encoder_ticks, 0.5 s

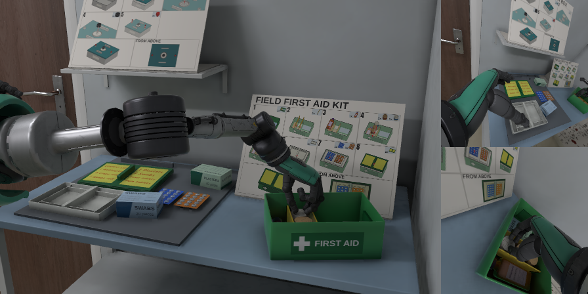R joints 57 108 -61 88 66 -62 76, 364 -737 67, 0 -1 -100, 16 -99 1, 12, tips 14 33 124, 24 60 125, 6 60 125, -10 40 66, -21 39 60. L joints 54 40 -15 133 75 -75 72, 438 35 290, -10 -83 -55, -98 17 -7, 96, tips 15 12 123, 21 -106 124, 4 -106 125, -13 -107 122, -28 -104 102. Torso joints 168. Base. Camera -598 -711 507, 94 16 -29, 16 -99 -1
2700,3276,1354,3045,2802,1345,2916,12,14,33,124,24,60,125,6,60,125,-10,40,66,-21,39,60,2667,2499,1881,3566,2900,1198,2864,96,15,12,123,21,-106,124,4,-106,125,-13,-107,122,-28,-104,102,168,0,0,2048

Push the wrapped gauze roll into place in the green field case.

2699,3268,1357,3039,2799,1342,2916,13,16,32,124,24,60,125,6,61,125,-10,40,66,-21,39,59,2669,2498,1879,3565,2899,1197,2864,96,15,12,123,21,-106,124,4,-106,125,-13,-107,122,-28,-104,102,168,0,0,2048
